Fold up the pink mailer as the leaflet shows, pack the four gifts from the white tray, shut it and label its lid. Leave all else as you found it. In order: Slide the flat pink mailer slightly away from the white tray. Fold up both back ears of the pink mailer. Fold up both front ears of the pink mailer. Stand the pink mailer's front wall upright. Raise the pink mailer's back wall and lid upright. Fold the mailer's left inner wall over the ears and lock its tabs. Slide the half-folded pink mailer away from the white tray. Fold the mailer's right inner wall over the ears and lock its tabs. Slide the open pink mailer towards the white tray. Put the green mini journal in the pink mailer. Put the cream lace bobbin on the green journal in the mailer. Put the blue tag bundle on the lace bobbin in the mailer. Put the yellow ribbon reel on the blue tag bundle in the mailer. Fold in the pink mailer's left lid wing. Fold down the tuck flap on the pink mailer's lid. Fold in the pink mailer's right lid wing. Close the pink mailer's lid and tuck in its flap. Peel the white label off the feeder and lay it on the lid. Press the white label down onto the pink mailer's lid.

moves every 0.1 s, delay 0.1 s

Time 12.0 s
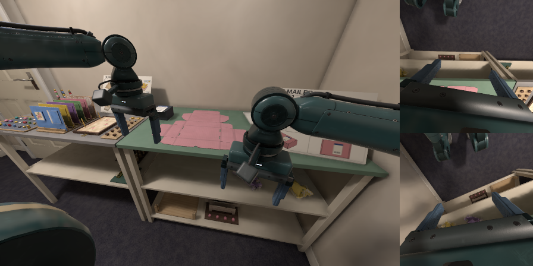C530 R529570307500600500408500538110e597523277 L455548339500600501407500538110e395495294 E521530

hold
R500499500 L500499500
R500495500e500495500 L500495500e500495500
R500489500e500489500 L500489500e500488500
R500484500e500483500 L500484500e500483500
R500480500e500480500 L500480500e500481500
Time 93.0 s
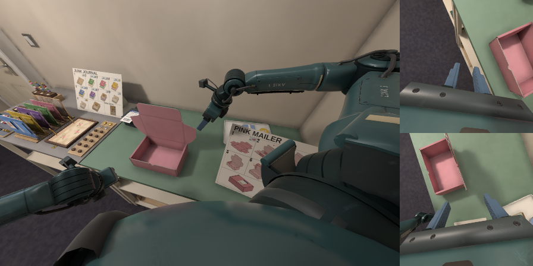C546 R505591363461590519538497592081e595529328 L415615306470587539579500562030e376548237 E467546

R533505532497493491500
R534514537497494492500
R534520539497494493500
R534524538498495494500
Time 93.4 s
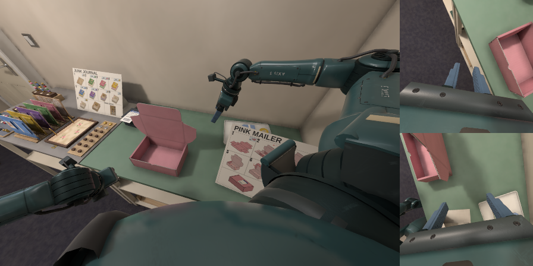C546 R520595378470595510528498596088e595529328 L415615306470587539579500562030e376548237 E467546

R535527534498496495500
R535529530499496495500
R535531525499497496500
R535533521499497496500
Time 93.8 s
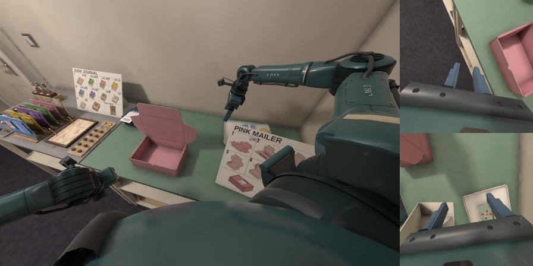C546 R536607392477597505522500598088e591531331 L415615306470587539579500562030e376548237 E467546

R536535516500498497500
R536537511500499498500
R536539507500499499500
R535540503
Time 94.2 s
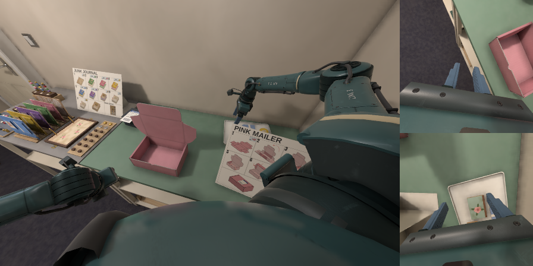C546 R554625398481598503519500598088e588537334 L415615306470587539579500562030e376548237 E467546

R535541501
R536542500
R526531499
R511513500
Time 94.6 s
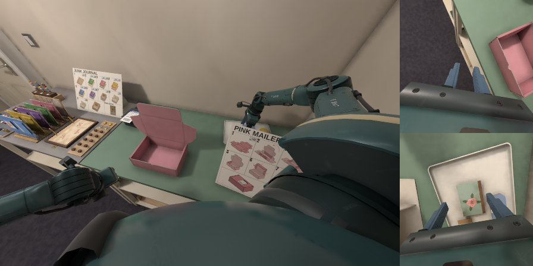C546 R568641398481598503518500598088e586544335 L415615306470587539579500562030e376548237 E467546

hold
R500499500
hold
hold
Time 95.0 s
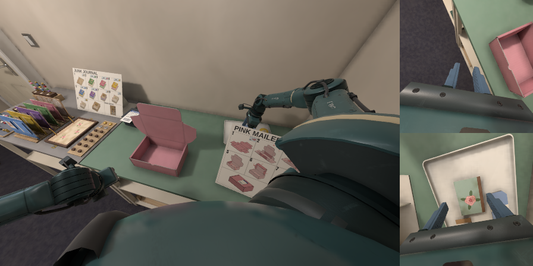C546 R569642398481598504518500598088e585546335 L415615306470587539579500562030e377548237 E467546

hold
R499499500
hold
hold
R501502500500500500496
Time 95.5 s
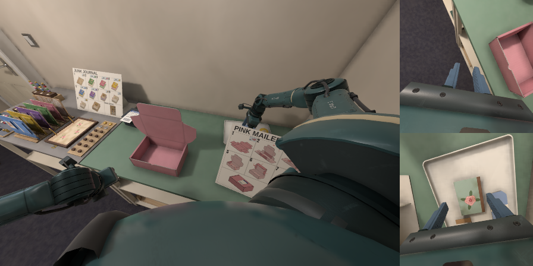C546 R569642398481598504518500598088e585546335 L415615306470587539579500562030e376548237 E467546

R504509501500501500500
R506517502500502500500
R506520503
R504518502500501500500
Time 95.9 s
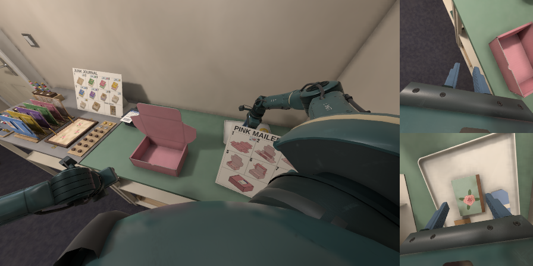C546 R571646399481598504520500598084e584549335 L415615306470587539579500562030e376548237 E467546

R501516501
R499514500
R499508500
R500502500500500500478
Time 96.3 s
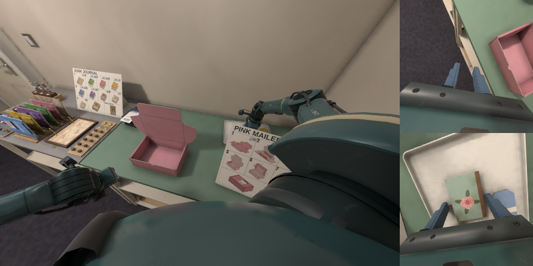C546 R571653399481598504521500598084e579555336 L415615306470587539579500562030e376548237 E467546

R501500501
R500500502
R500500501
hold
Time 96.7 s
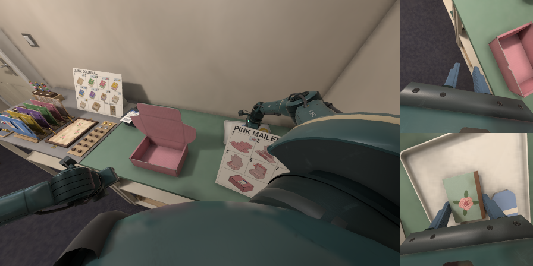C546 R571654400481598504521500598070e578556337 L415615306470587539579500562030e376548237 E467546

hold
hold
R500500500500500500490
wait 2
R499481499
R495461498
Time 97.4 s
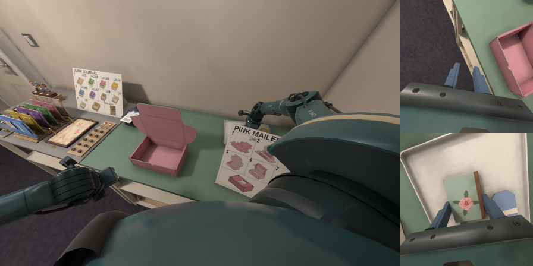C546 R571653399481598504520500598069e578556336 L415615306470587539579500562030e376548237 E467546

R484452494e524461494
R472453490
R463454488
R459455488499500499500
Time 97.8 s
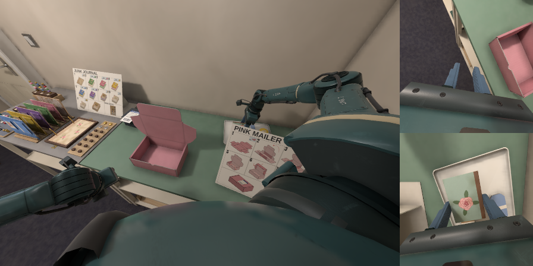C546 R560630396481598504521500598069e590538332 L415615306470587539579500562030e377549237 E467546

R458454487
R458454487
R458455487
R459457485
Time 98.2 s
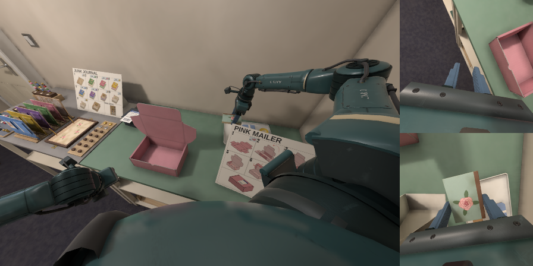C546 R543613391482598504521500598069e592534331 L415615306470587539579500562030e377549237 E467546

R459462482e495488503
R459467478e493487504
R460473473e493489504
R461479468500501500500e491490505
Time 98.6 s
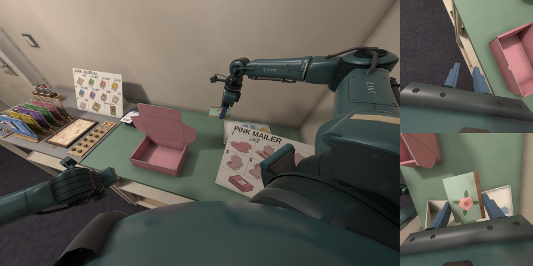C546 R525597383482598504521500598069e590528332 L415615306470587539579500562030e377549237 E467546

R461485464e491491505
R462491460499502500500e489491506
R463497456e485491508
R464502453500502500500
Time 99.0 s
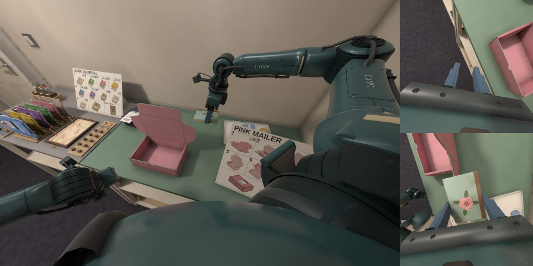C546 R507591367482598504523500597069e586524334 L415615306470587539579500562030e376548237 E467546

R464507456
R464512462499502501500
R464517471
R464520479500501500500e459497514
